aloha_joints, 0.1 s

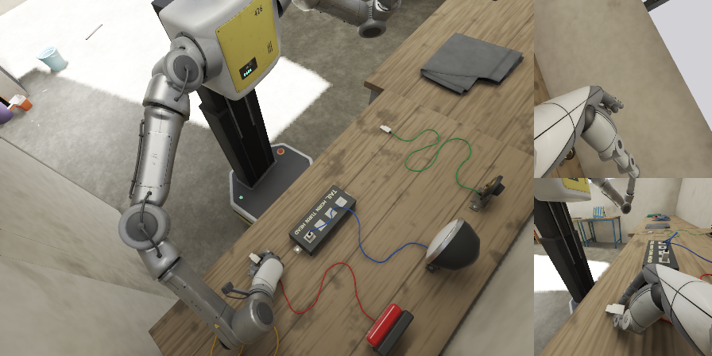R joints 35 67 -61 59 -54 96 94, 428 -448 868, -61 5 -79, 8 100 0, 10, tips 15 30 134, 17 65 136, 7 47 80, -11 44 71. L joints 26 41 18 135 -139 66 -60, 578 232 1348, 63 -76 16, -78 -62 12, 104, tips 9 10 133, 25 -112 135, 6 -113 135, -11 -113 131. Torso joints 784. Camera 697 -497 1728, -43 29 -86, 77 62 -17
[0.462, 0.723, 0.320, 2.364, -2.434, 1.157, -1.047, 1.00, 0.009, 0.010, 0.133, 0.025, -0.112, 0.135, 0.006, -0.113, 0.135, -0.011, -0.113, 0.131, 0.612, 1.170, -1.068, 1.026, -0.941, 1.669, 1.645, 0.09, 0.015, 0.030, 0.134, 0.017, 0.065, 0.136, 0.007, 0.047, 0.080, -0.011, 0.044, 0.071, 0.784]

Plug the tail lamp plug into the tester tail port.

[0.462, 0.723, 0.319, 2.363, -2.434, 1.157, -1.047, 1.00, 0.009, 0.010, 0.133, 0.025, -0.112, 0.135, 0.006, -0.113, 0.135, -0.011, -0.113, 0.131, 0.612, 1.170, -1.068, 1.026, -0.941, 1.669, 1.645, 0.00, 0.016, 0.039, 0.132, 0.018, 0.056, 0.133, 0.007, 0.047, 0.080, -0.011, 0.044, 0.070, 0.784]
